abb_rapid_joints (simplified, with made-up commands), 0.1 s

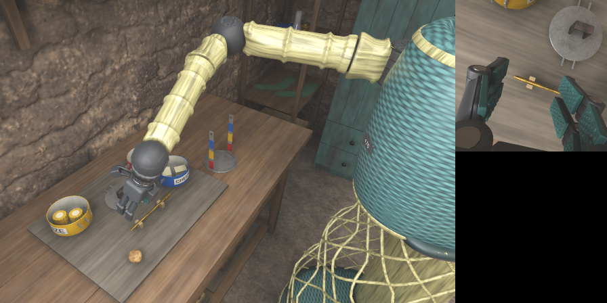R joints 93 16 70 92 70 76 106, 814 58 131, 35 -15 -92, -41 -91 -1, 65. Torso joints 753. Base. Camera 534 633 824, 2 -77 -63, -100 -6 4
MoveAbsJ [93.4,16.5,70.3,92.3,69.5,75.7,105.7], v10, fine, tool0;
g_MoveTo 64.9;
Set_torso [753.3];
Set_base [0.0,0.0,0.0];

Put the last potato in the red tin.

MoveAbsJ [93.0,11.5,69.2,91.3,66.3,75.9,108.4], v300, fine, tool0;
Set_base [0.2,0.0,0.0];
